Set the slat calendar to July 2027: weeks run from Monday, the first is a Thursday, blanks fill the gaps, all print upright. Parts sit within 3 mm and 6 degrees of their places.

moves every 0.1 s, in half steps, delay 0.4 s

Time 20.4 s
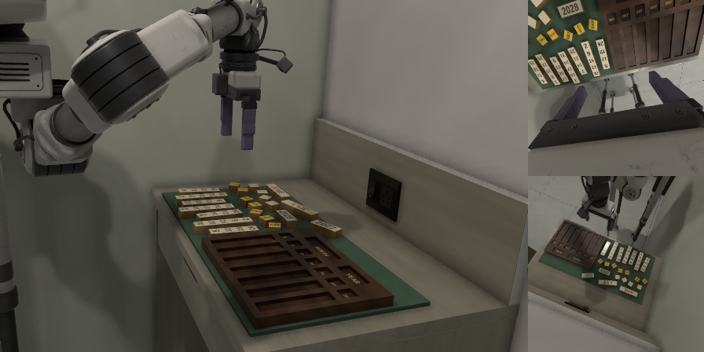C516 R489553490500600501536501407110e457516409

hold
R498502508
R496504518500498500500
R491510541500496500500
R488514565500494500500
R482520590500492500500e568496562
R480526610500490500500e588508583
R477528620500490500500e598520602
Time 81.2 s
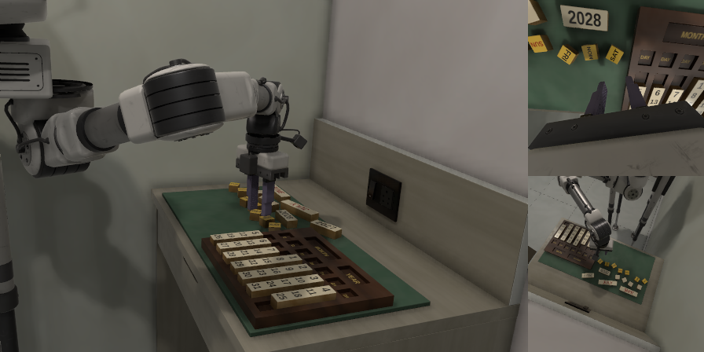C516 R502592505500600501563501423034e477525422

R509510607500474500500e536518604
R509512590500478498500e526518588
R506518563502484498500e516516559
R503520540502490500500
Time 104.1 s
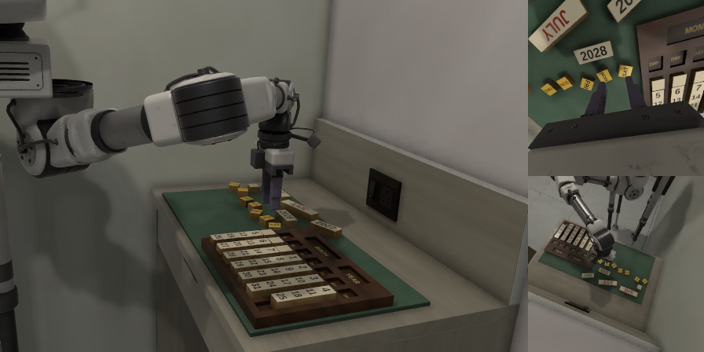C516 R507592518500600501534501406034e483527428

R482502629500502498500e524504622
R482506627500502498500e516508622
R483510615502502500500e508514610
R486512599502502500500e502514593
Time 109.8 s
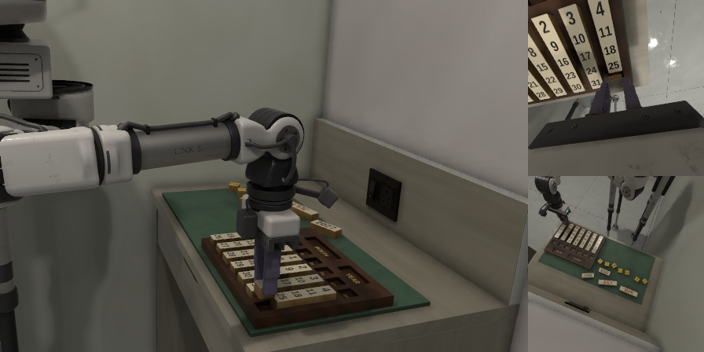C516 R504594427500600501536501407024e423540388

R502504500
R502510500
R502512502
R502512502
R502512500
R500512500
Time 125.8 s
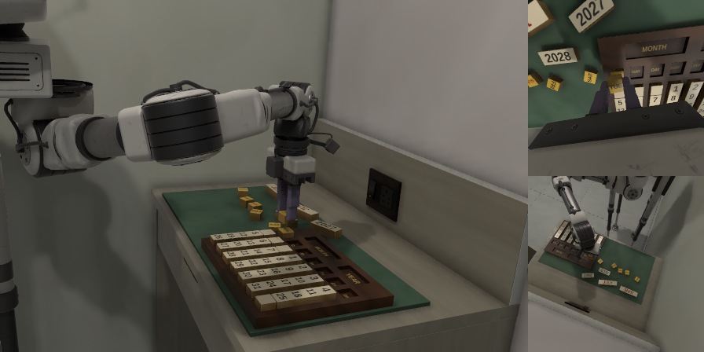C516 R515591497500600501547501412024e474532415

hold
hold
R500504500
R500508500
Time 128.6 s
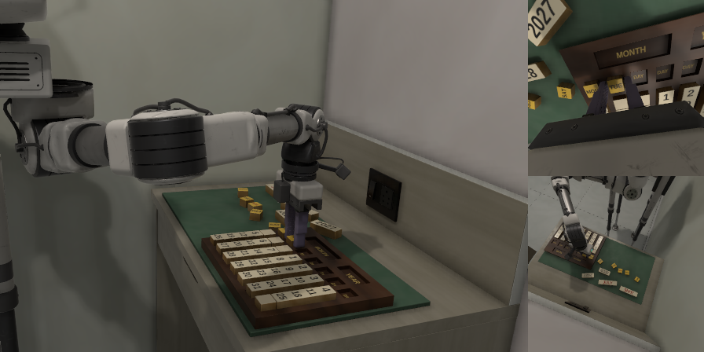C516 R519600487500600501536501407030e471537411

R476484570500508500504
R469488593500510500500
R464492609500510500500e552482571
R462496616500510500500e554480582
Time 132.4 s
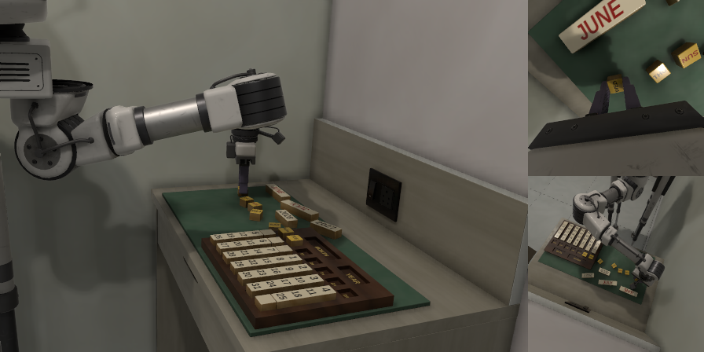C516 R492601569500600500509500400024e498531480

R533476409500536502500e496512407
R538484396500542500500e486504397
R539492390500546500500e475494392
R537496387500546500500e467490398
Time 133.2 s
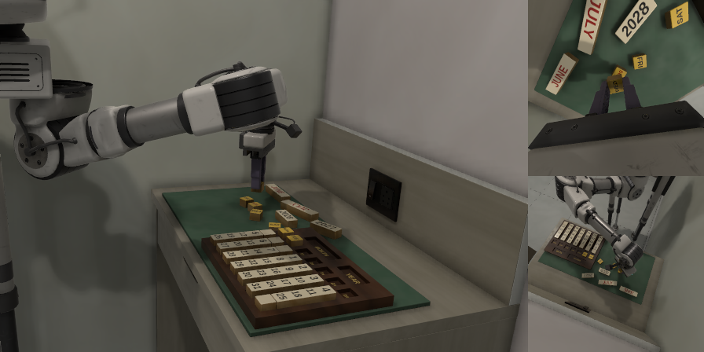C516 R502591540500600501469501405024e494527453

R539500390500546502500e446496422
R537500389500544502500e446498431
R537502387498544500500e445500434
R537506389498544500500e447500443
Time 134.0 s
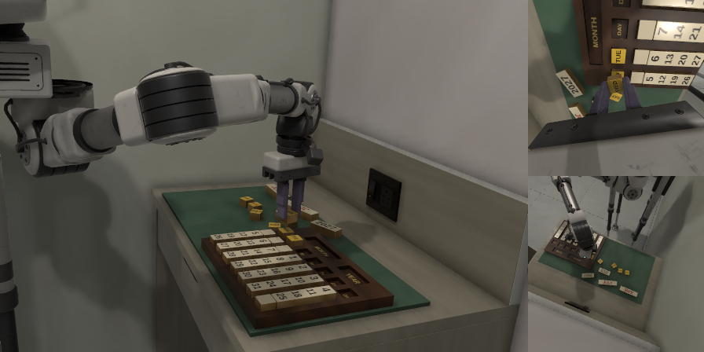C516 R516591496500600501420501440024e473525417

R505510485
hold
hold
hold
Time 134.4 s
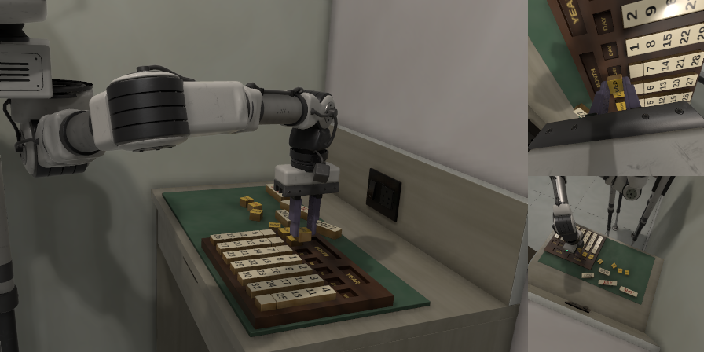C516 R522593479500600501408500461024e465526410

R500502502
R500508502
R500512502
R500512500
R500512500
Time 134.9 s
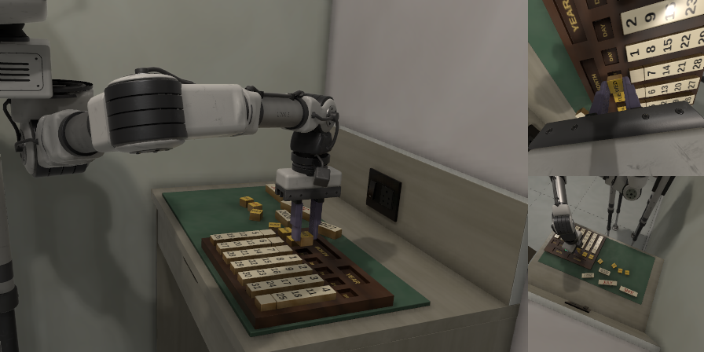C516 R523594477500600500407500464024e465527409

R502512500
R502512500
R500510500
R498510500
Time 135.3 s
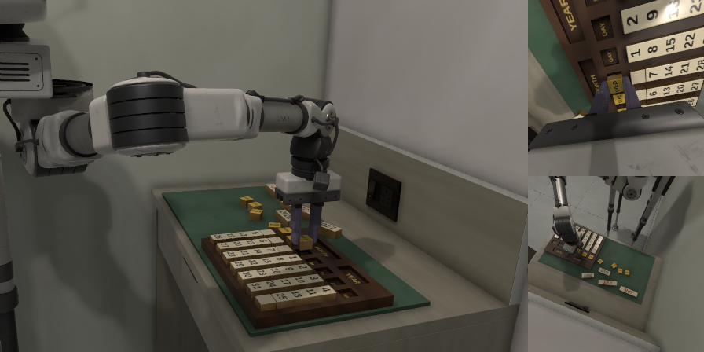C516 R523596477500600500407500464024e465528409

R500512500
R500510500
hold
hold
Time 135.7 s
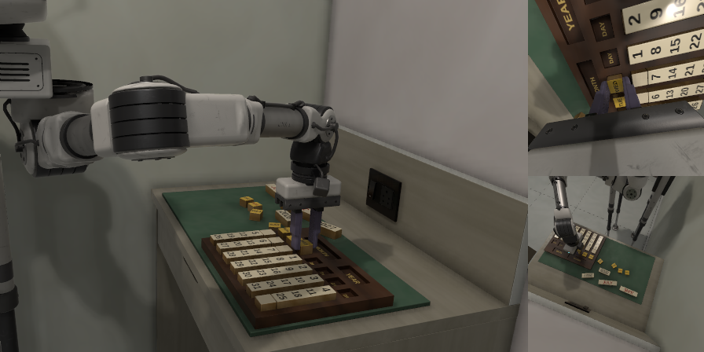C516 R523599477500600500407500464024e466529409

R500500500500500500510
R500500500500500500506
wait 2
R500498500
R500488500
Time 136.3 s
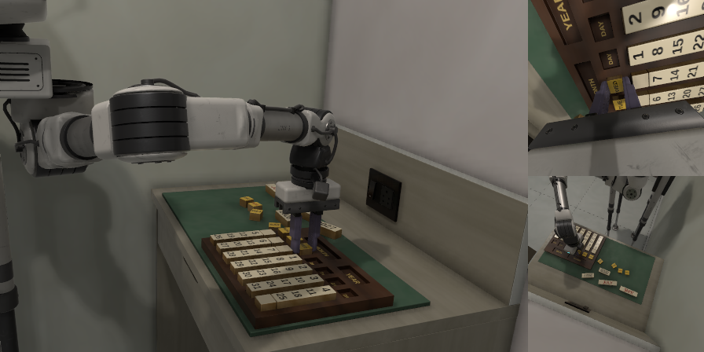C516 R523600477500600500407500464024e466530409

R500478502
R495474511e500480508
R490476528500496500500
R480480553500492500500
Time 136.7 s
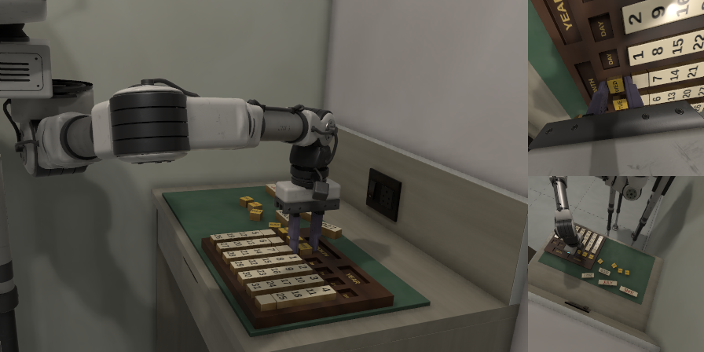C516 R523600477500600500407500464030e466530409

R471484575500492500504
R461488600500490500500e543484548
R456492615500486500500e557506556
R455496621500484500500e566524564
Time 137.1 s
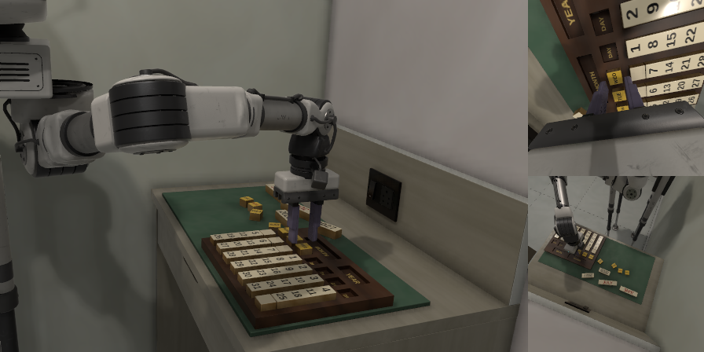C516 R522595480500600500407500463030e466527410

R455500621502486500500e564518574
R455500621502486500500e558500589
R453500621500486500500e553492594
R453504621500486500500e551500603
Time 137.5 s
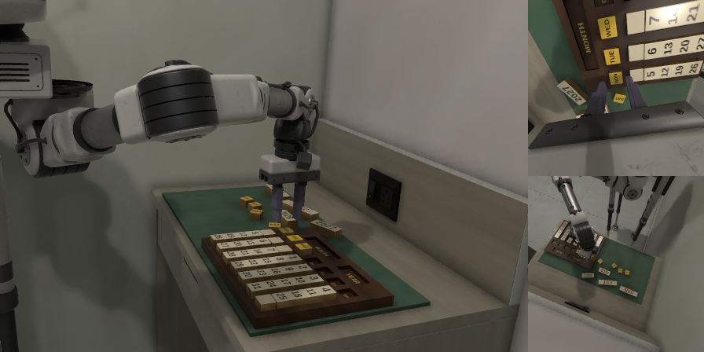C516 R514593500500600500410500455034e475526419

R455506617502486500500e542502604
R460510604502488500500e532502595
R467514585500490500500
R477518558500492500500
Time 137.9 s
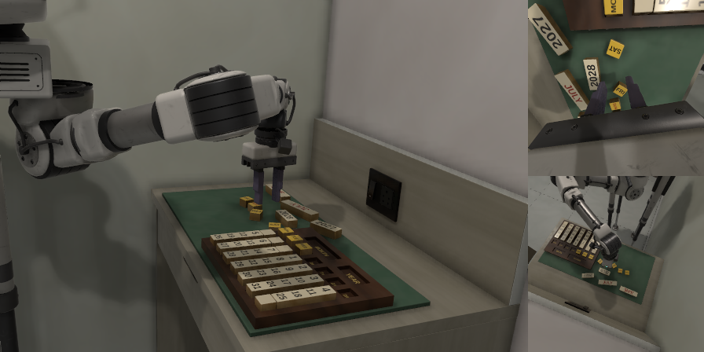C516 R505593525500600500416500446034e488527437

R488518534
R495512513502498500500
R499504504
hold
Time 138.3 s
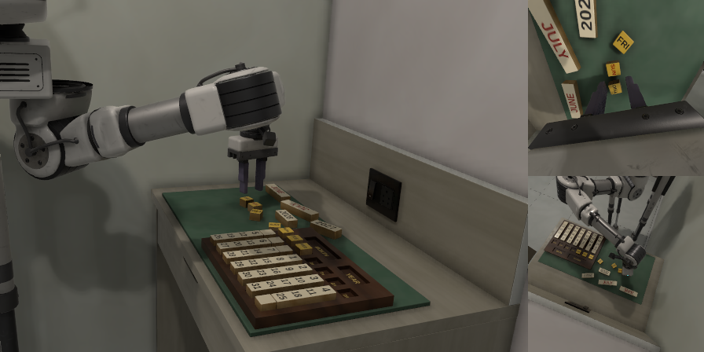C516 R496595547500600500421500439034e495528458

hold
R500512500
R498522500
R498528500
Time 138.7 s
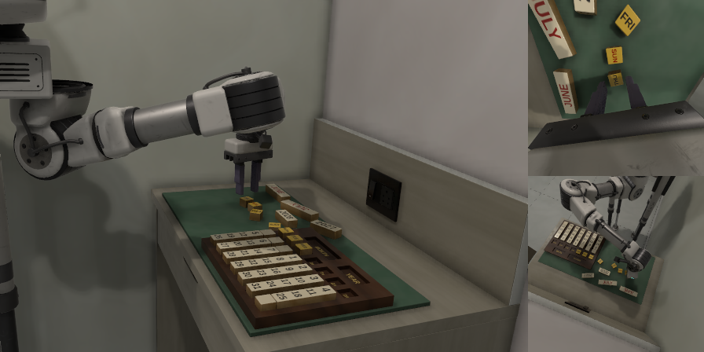C516 R495597551499600500422500437034e496529462

R500524500
R500516500
R500508500500500500483
hold
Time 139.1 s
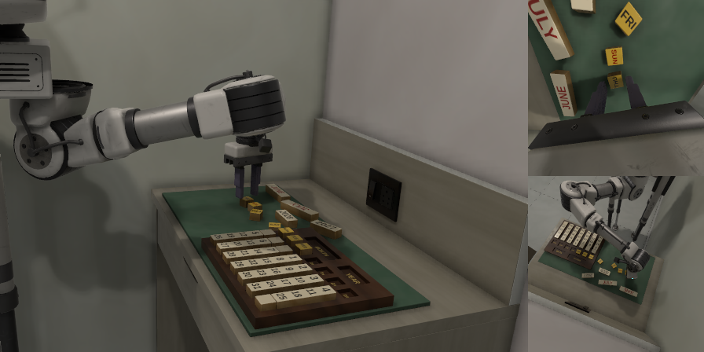C516 R495600552499600501422500437034e497531462

hold
hold
hold
hold
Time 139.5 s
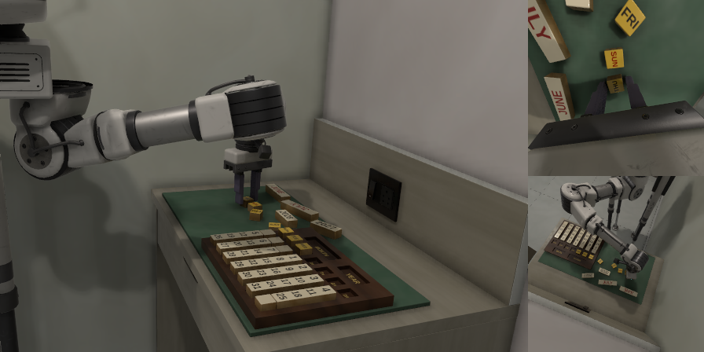C516 R495603552499600501422500437034e497533462

R500498500500500500491
R500486500e496484499
R500472498e495480497
R505462489e492480488
R510460475500502500500
R519464453500506500500
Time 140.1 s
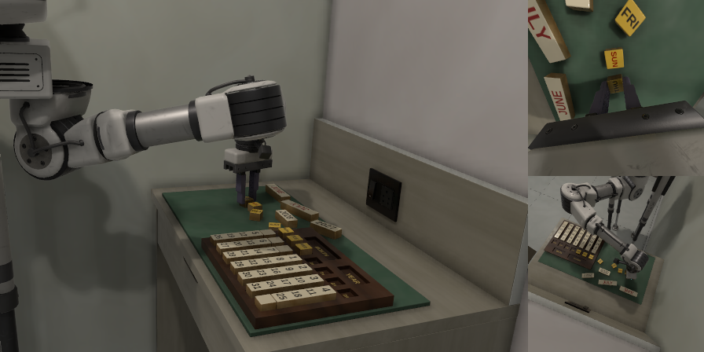C516 R495603552499600501422500437024e497533462

R528470430500508500500
R537478406500510500500e469490411
R541484390498512500500e461492401
R544490383498512500500e455498400
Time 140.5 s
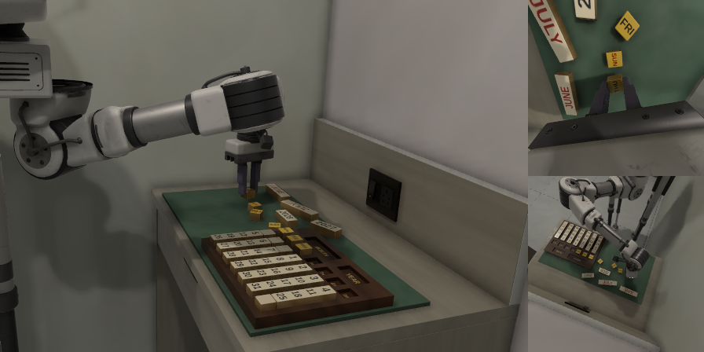C516 R496596549500600501422500438024e496528459

R544496383500512502500e450504403
R544500383500512502500e446506410
R545500383498512500500e444508418
R546500383498514500500e445510426
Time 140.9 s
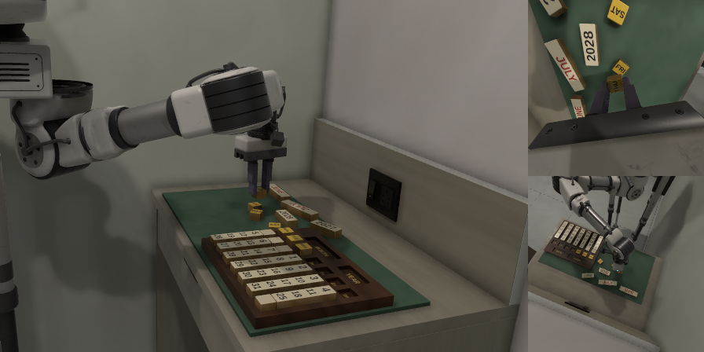C516 R503591531500600501418501443024e489526442

R546500383500514500500e445510434
R544504385500512500500e446512441
R542506386498512500500e450510450
R539508398498510500500e460514460
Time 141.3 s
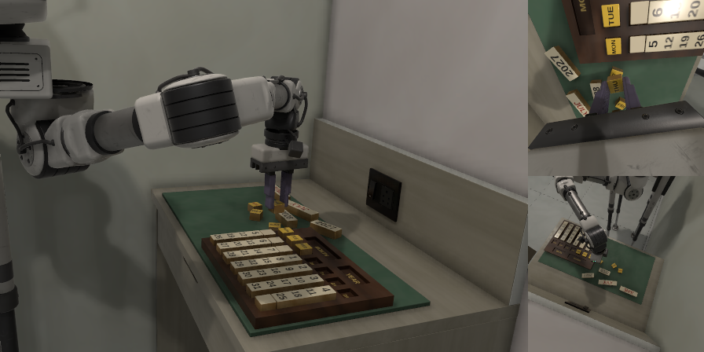C516 R511590509499600501414500450024e478528422

R533510415500508500500e468512470
R523514442500506500500
R514516466498504500500
R505510485
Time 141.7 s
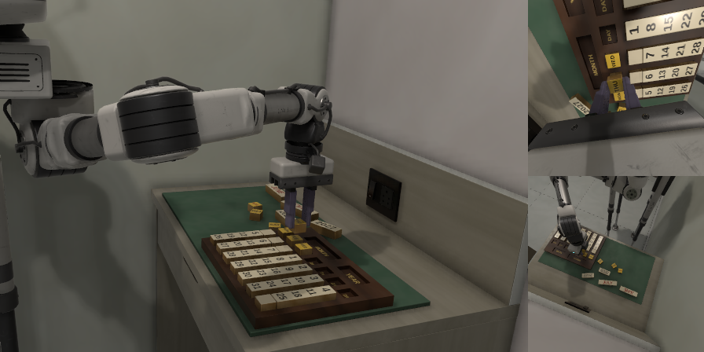C516 R521591482500600501409500459024e467531410

hold
R500500500
hold
hold
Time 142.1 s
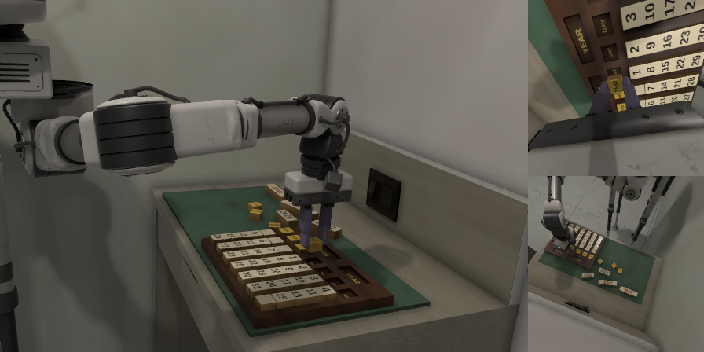C516 R526594468500600501407500463024e462533405

R500504500
R500510500
R500512500
R500512502
R500512502
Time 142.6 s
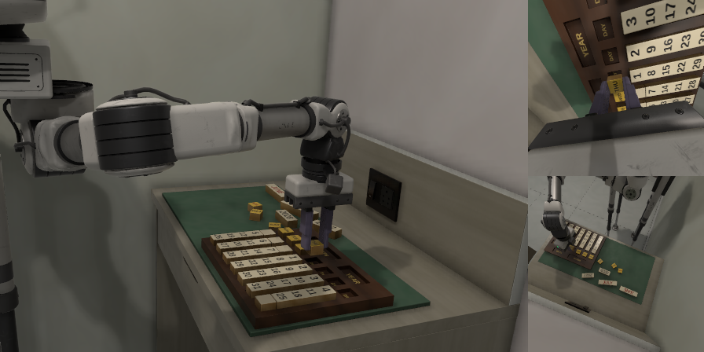C516 R526594468500600500407500463024e462533405

R500512500
R500512500
R500512500
R500512500
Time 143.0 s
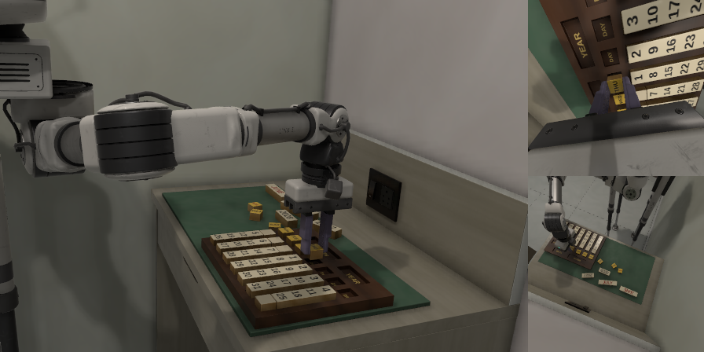C516 R526597468500600500407500463024e462534405

R500512500
hold
hold
R500500500500500500510
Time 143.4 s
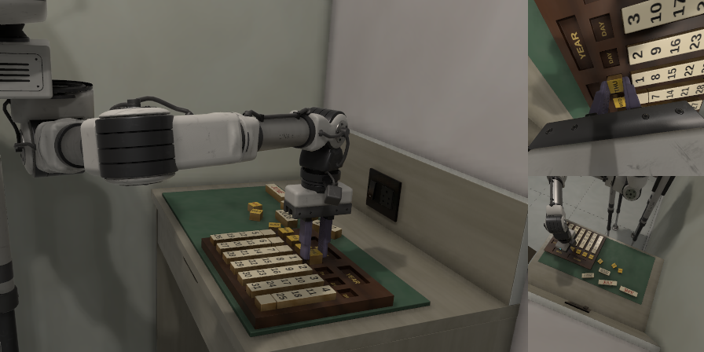C516 R526599468500600500407500463024e463536405

R500500500500500500506
hold
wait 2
R500494500
R500482500
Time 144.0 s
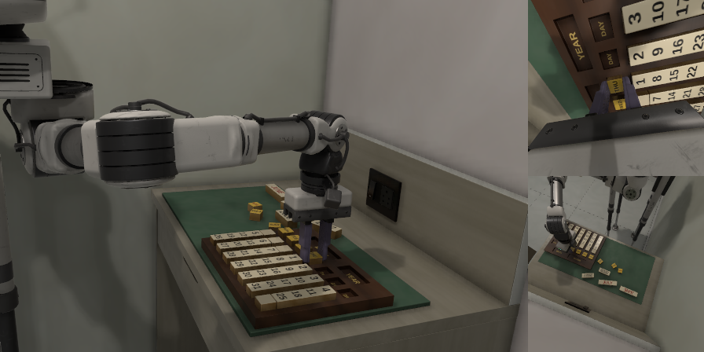C516 R526600468500600500407500463024e463537405

R499474506500498500500
R495474515500494500500
R487480532500486500500e508484510
R478484552500478500504e517488516
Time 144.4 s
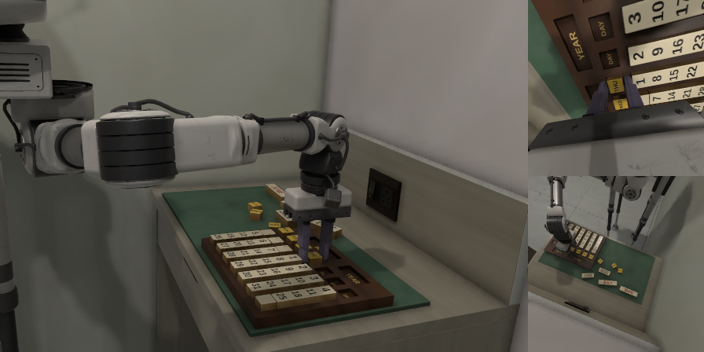C516 R526600468500600500407500463030e463536405

R469486575500468500500e527490525
R461490592500460500500e536496531
R457494599500458500500e544496541
R457496601500456500500e549498548
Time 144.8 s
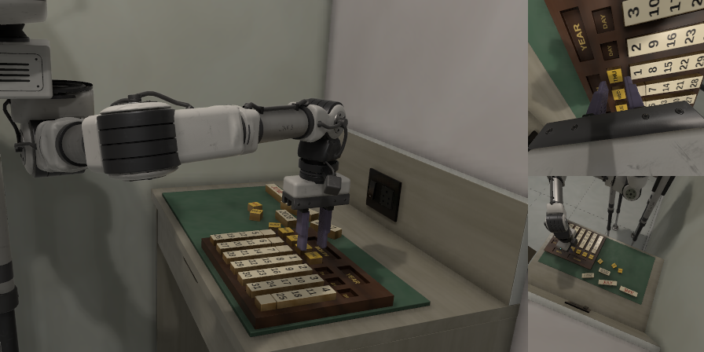C516 R525595471500600500409500459030e463534406

R457498601502456500500e548496552
R457500601502456500500
R457504601500456502500
R457506601500456502500
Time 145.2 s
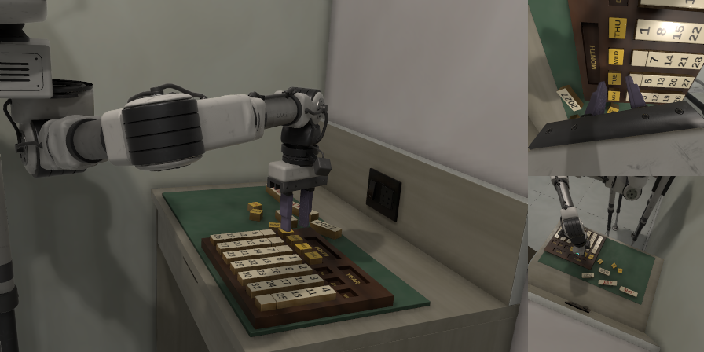C516 R518593489500600500423500436034e471532412

R461510594500460500500e547506572
R468512581502466500500e537502564
R474516560502476500500
R485518538500484500500
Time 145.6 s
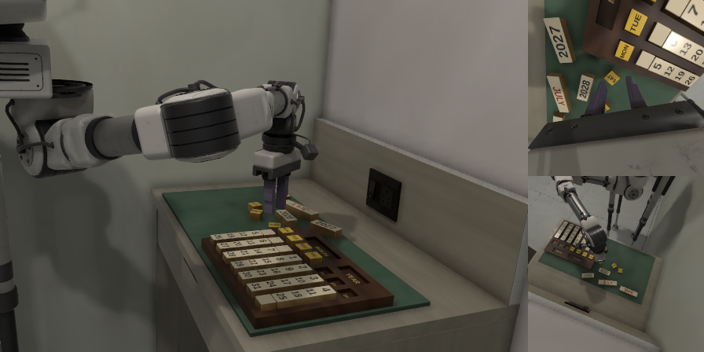C516 R509593510500600500447500415034e482532425

R491516521500490500500
hold
hold
hold
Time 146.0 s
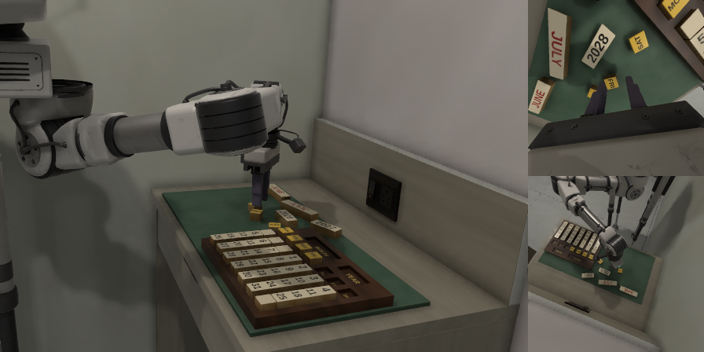C516 R502595527499600500470500405034e490533438

R500502500
R500512500
R500522500
R500526500
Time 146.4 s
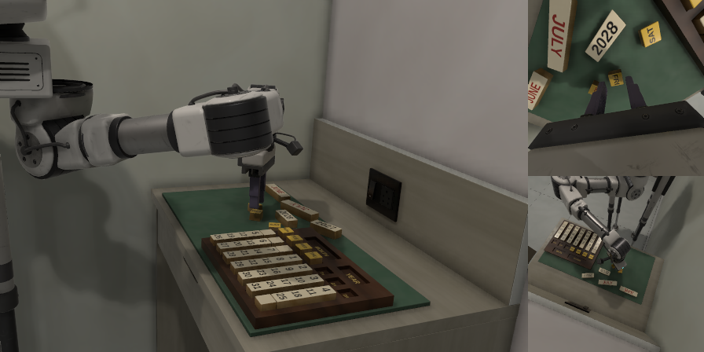C516 R501597530499600500474500403034e491535441

R500524500
R500516498
R500508500500500500483
R500502500
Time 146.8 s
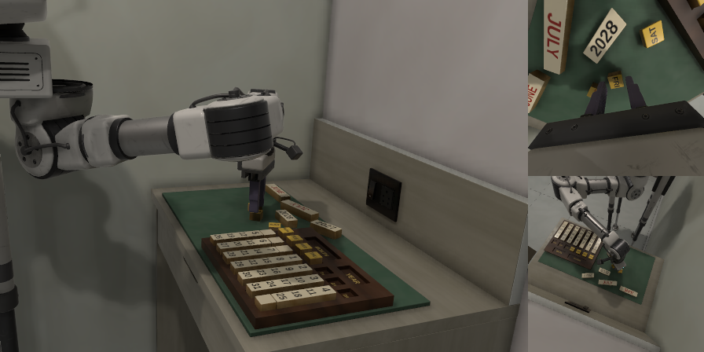C516 R501600530499600500474500403034e492536441

hold
hold
hold
hold
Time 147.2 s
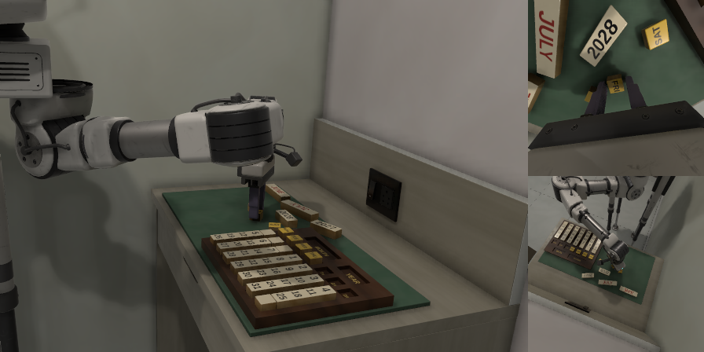C516 R500603530499600500474500403034e492538441

R500498500500500500491
R500486500
R500472498
R505462489500492500500
R510460475500478500500e485482476
R521464453500458500500e477490458
